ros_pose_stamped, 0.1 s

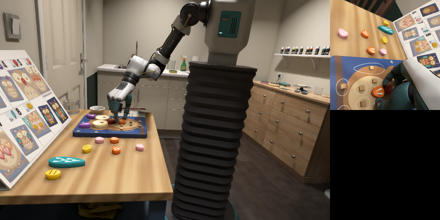R 370 -376 45, 1 0 -100, 95 -31 1, 17, tips 15 24 124, 15 70 125, 6 43 71, -10 41 62, -22 40 55. Base. Camera 1055 -88 305, -95 -16 -28, -20 98 9
pose: {position: {x: 0.3701, y: -0.3762, z: 0.0448}, orientation: {x: 0.810, y: 0.587, z: 0.002, w: 0.003}}
gripper: {position: 0.0166}
thumb: {thumb_x: 0.0147, thumb_y: 0.0245, thumb_z: 0.1242}
index: {index_x: 0.0154, index_y: 0.0696, index_z: 0.1255}
middle: {middle_x: 0.0061, middle_y: 0.0425, middle_z: 0.0714}
ring: {ring_x: -0.0096, ring_y: 0.0406, ring_z: 0.0618}
little: {little_x: -0.0218, little_y: 0.0399, little_z: 0.0551}
base: {forward: 0.0000, left: 0.0000, turn_left: 0.000}

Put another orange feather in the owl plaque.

pose: {position: {x: 0.3899, y: -0.3695, z: 0.0607}, orientation: {x: 0.767, y: 0.642, z: 0.003, w: 0.003}}
gripper: {position: 0.0175}
thumb: {thumb_x: 0.0147, thumb_y: 0.0244, thumb_z: 0.1243}
index: {index_x: 0.0155, index_y: 0.0696, index_z: 0.1255}
middle: {middle_x: 0.0061, middle_y: 0.0434, middle_z: 0.0739}
ring: {ring_x: -0.0096, ring_y: 0.0406, ring_z: 0.0638}
little: {little_x: -0.0216, little_y: 0.0397, little_z: 0.0566}
base: {forward: 0.0001, left: 0.0000, turn_left: 0.000}
